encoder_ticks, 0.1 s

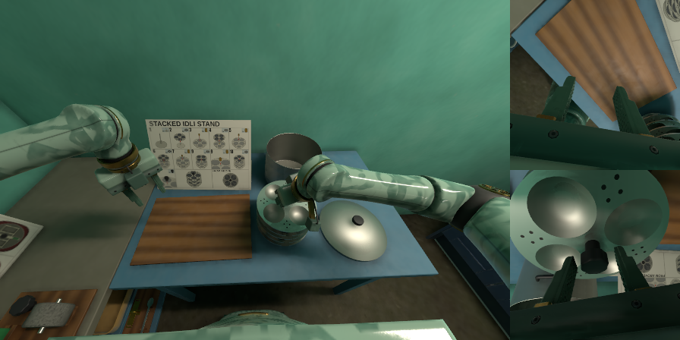R joints 64 40 -77 127 78 -104 95, 421 -112 179, 39 13 -91, -34 94 -1, 50. L joints 85 61 -81 120 123 -113 -42, 402 270 244, 1 0 -100, 67 -74 0, 50. Torso joints 387. Base. Head -2 47. Camera 129 -3 624, 68 -2 -73, -3 -100 0
2781,2504,1170,3491,2936,860,3129,50,3016,2741,1123,3413,3444,763,1566,50,387,0,0,2048,2026,2583

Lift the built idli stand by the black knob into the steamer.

2775,2504,1168,3488,2927,866,3124,50,3016,2741,1123,3412,3444,763,1566,50,387,0,0,2048,2026,2583
